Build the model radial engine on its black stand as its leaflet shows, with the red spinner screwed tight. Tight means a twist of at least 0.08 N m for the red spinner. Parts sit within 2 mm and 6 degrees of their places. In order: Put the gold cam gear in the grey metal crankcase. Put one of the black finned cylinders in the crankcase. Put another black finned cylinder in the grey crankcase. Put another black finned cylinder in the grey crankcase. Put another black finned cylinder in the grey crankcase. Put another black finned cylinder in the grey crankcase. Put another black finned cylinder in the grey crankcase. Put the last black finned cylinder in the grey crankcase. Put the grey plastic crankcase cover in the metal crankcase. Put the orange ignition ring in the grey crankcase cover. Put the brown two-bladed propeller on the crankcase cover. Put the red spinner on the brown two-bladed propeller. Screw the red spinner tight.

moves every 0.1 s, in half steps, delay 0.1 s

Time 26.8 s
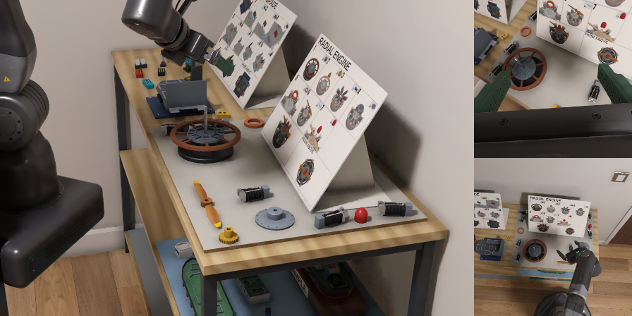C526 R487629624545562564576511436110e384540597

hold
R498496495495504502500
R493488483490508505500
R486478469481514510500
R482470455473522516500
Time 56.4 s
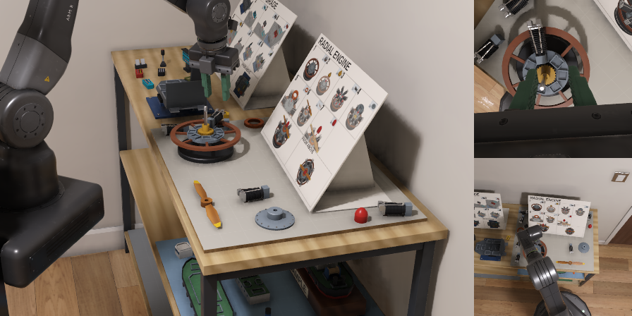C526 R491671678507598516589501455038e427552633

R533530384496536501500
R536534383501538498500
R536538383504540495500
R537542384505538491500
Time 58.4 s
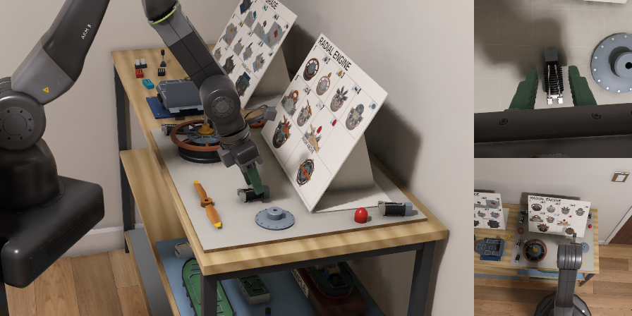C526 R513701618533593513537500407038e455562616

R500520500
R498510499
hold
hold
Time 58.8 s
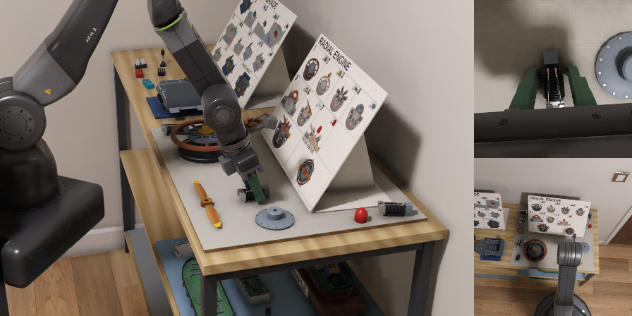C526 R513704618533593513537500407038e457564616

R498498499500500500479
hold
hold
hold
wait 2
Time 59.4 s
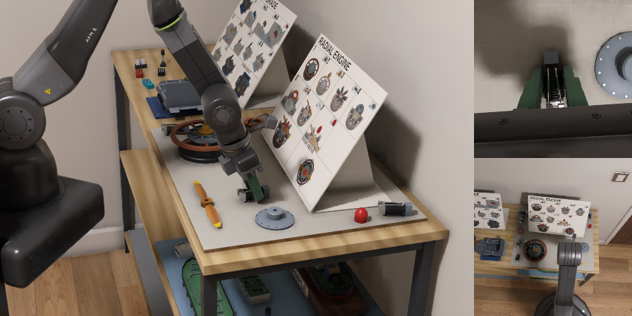C526 R513704618533593513537500407025e457564616

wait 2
R494484504500496500500
R491466514500490500500
R480454533500476500500
R469450551500460500500
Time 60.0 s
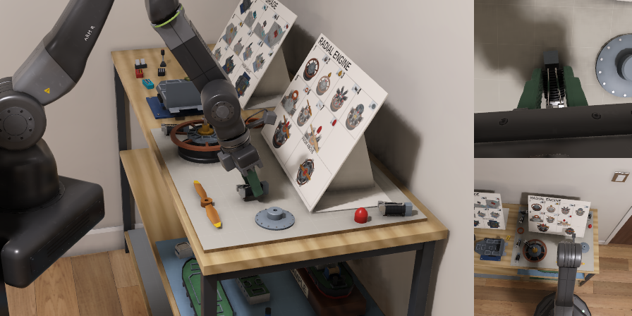C526 R512699620532593515543500410025e451559616

R460450564500450500500
R455452571500444500500
R452458574501440503500
R451466576501440503500
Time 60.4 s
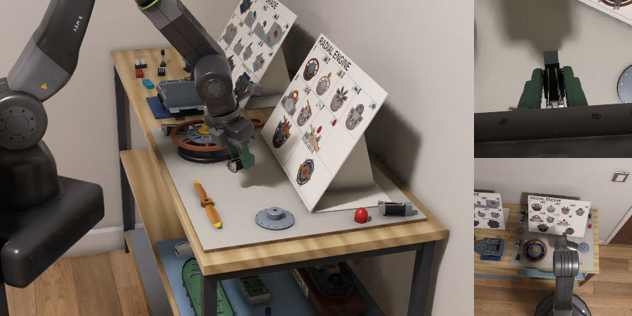C526 R503689634525593525574499433025e440553617

R452474574502440501500
R450482574500440500500
R453490572500440500500
R454496569502442501500
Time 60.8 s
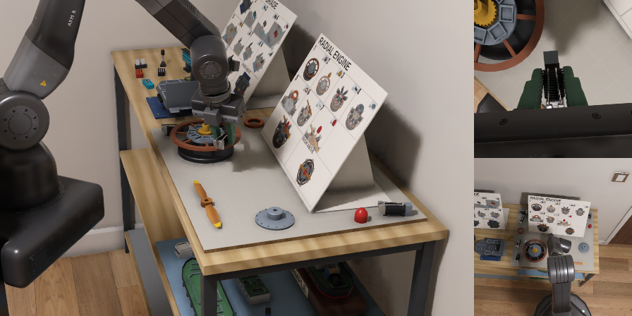C526 R494684648513594533594499467025e436551620

R460504558501452503500
R467510544499462502500
R480516527500476500500
R489516513502488501500
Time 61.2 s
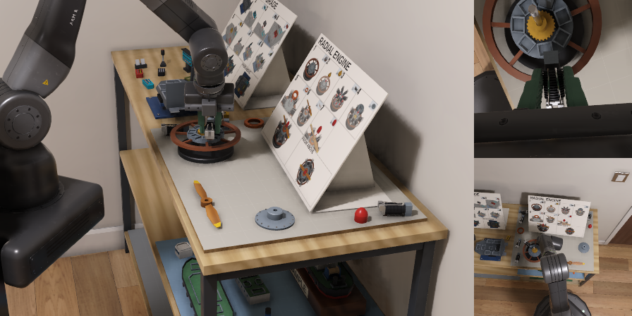C526 R485685662498594535600500506025e436553626

R494510504
hold
hold
hold
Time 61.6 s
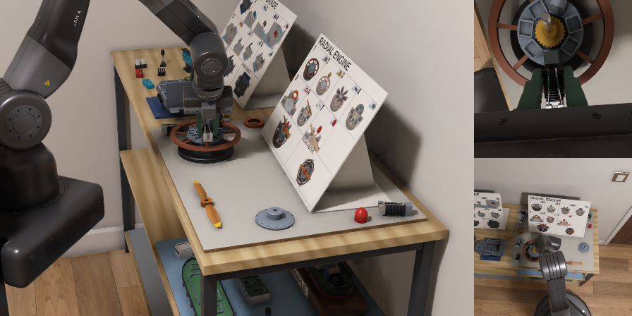C526 R485688663497593535600500509025e437554627

R497504501499500497500
R497510501
R497512501
R498510499
R498508499
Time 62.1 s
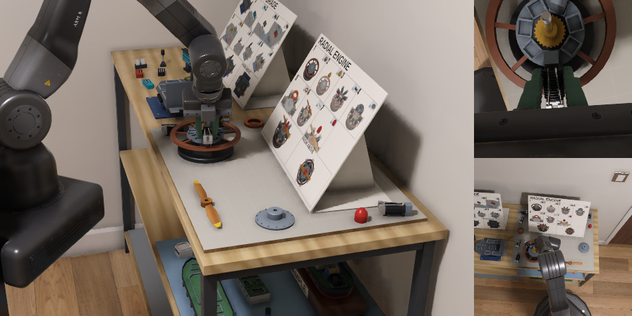C526 R485690663498594535600499509025e438555628

R498508499
hold
hold
hold
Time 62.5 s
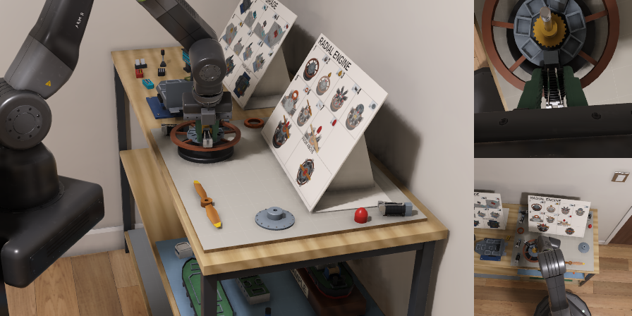C526 R485691663498594535600499509025e440556629

R498498499500500500513
hold
hold
hold
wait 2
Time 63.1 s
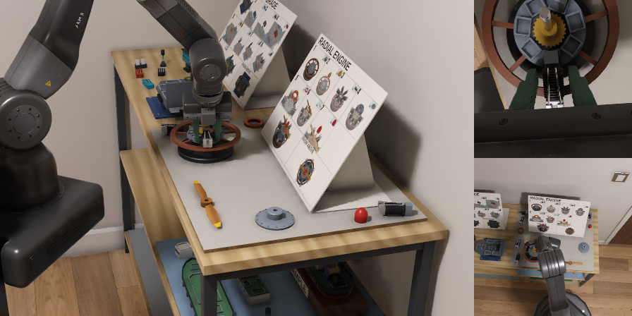C526 R485691663497594535600499509038e440556629

R499490497
R499472496498496499500
R501450504494486498500
R502432518490470499500
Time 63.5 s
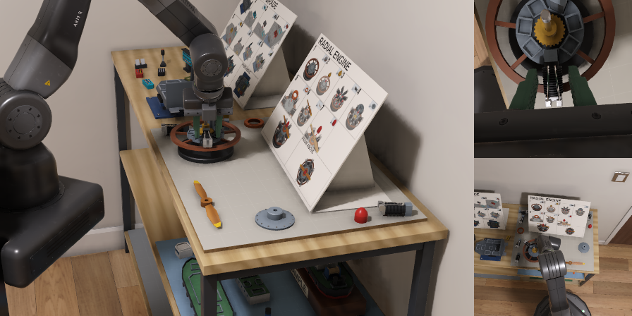C526 R485687663497594534599499512038e438555628

R504426531486456497500
R507428541483448494500
R507436547484444492500
R507446551486442493500
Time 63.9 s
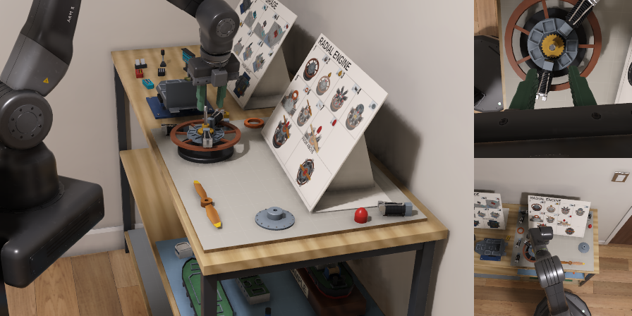C526 R487670672490598519587499550038e430551629

R506460555486442491500
R506476560489444490500
R505492563491444490500
R504508567493442491500
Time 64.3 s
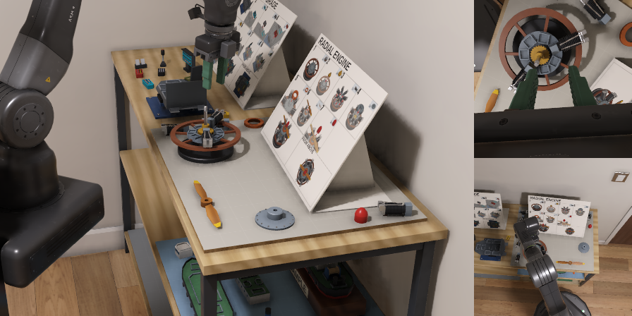C526 R488664684492599507561500579038e429553635

R502524573495442490500
R499542578497442490500
R498560578498444493500
R498576571500448494500
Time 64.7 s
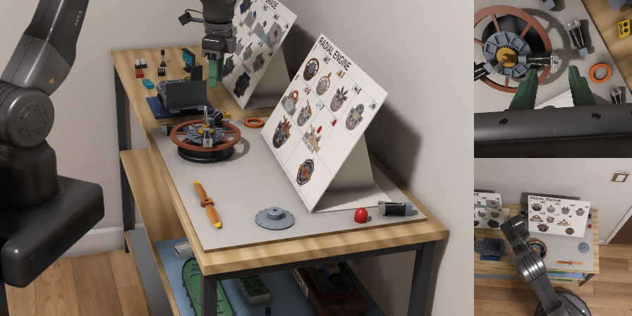C526 R489671701497600500521501598038e431561648

R499584557502460494500
R498584535501476496500
R498572516501488498500
R499550504
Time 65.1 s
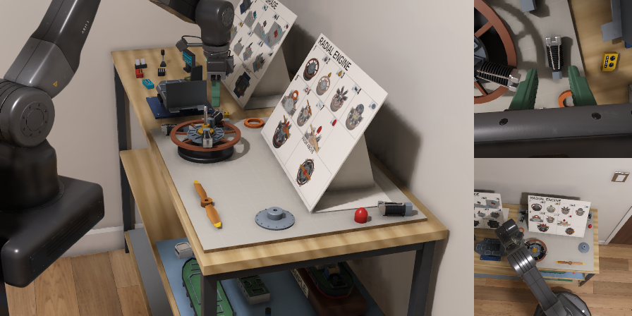C526 R489692712500600499494501600038e436574663

R499526497
R499508497
hold
hold
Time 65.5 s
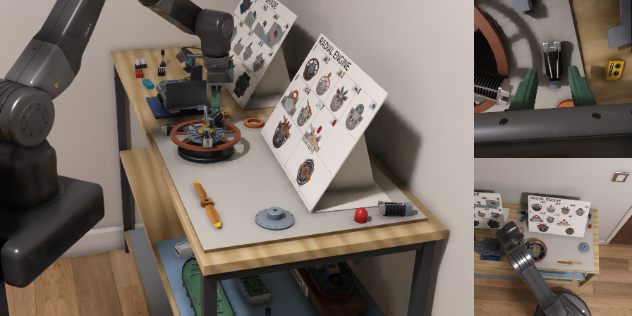C526 R489695712500600499494501600038e437576664

R498512499
R498526499
R500532500502500501500
R500532500
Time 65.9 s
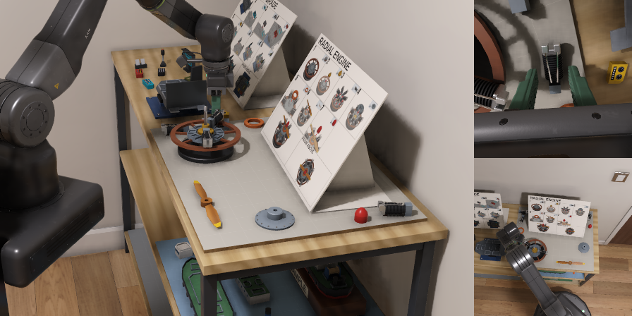C526 R489699712500600500494500600038e438578665

R499528497
R498518499
R498508499
hold
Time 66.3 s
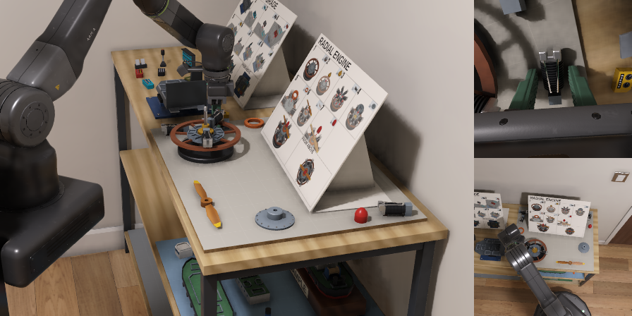C526 R489705712500600500494500600038e439581668

hold
R499498497500500500479
hold
hold
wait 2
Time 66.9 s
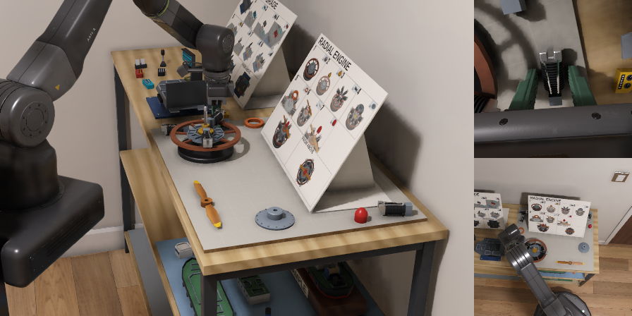C526 R489705712500600500494500600025e439581668

hold
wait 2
R498478499
R498454499500496500500
R499432496500488500500
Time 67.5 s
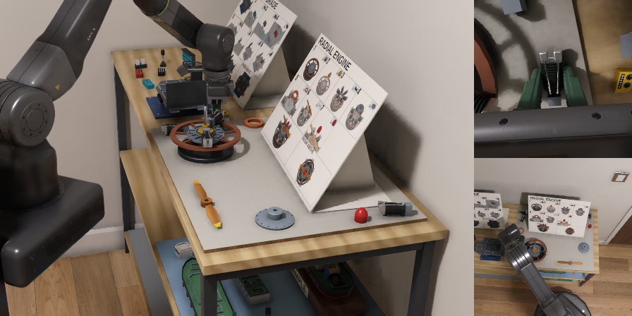C526 R489702712500600500493500600025e438578666

R501422492500480500500
R503432486500466500500
R504450484500452500500
R502468482500444500500
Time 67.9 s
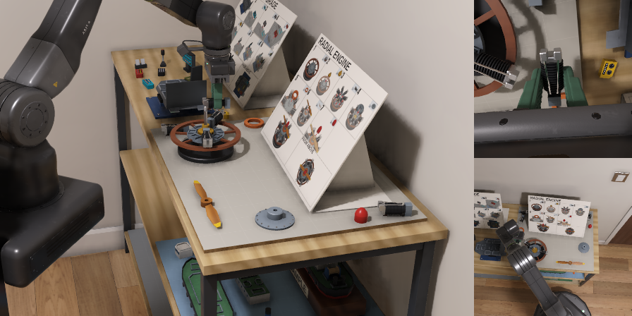C526 R490687710500600500472499596025e435571660

R503480480500438500500
R506484479498436499500
R506482479498436499500
R504482478500436500500
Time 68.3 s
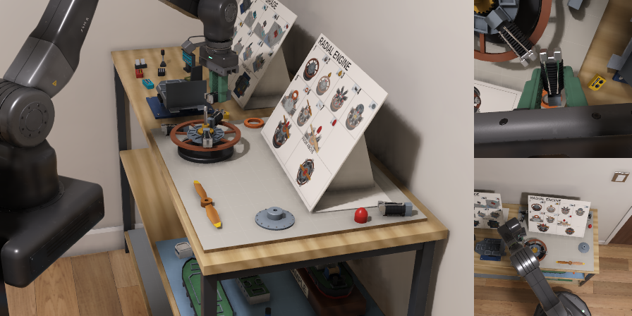C526 R491683706500600500436500577025e435569657

R504484478500436500500
R504484478500436500500
R504484478500436500500
R506486479500438500500
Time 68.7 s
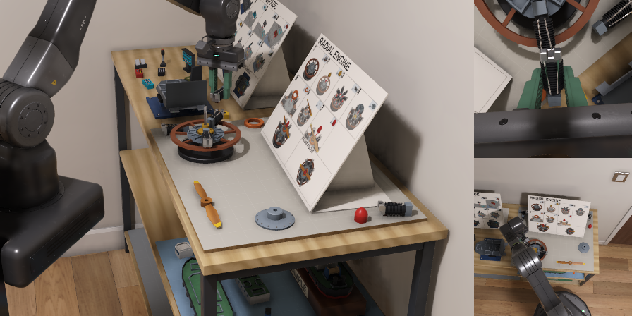C526 R492679701500600500405500531025e435565653

R505490480500438500500
R505492480500436500500
R504492478501436498500
R504496478501436498500
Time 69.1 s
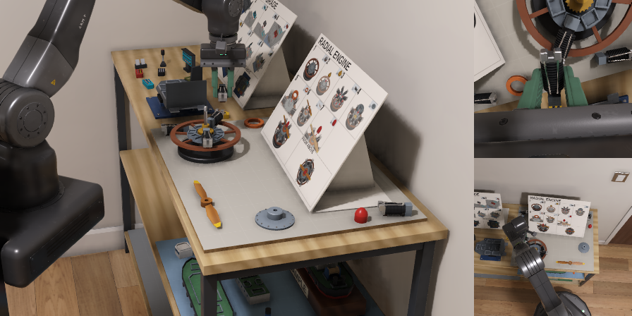C526 R494677697500600500401499489025e435564651

R504498478498436499500
R506500479498436499500
R506502479500436500500
R504504478500436500500
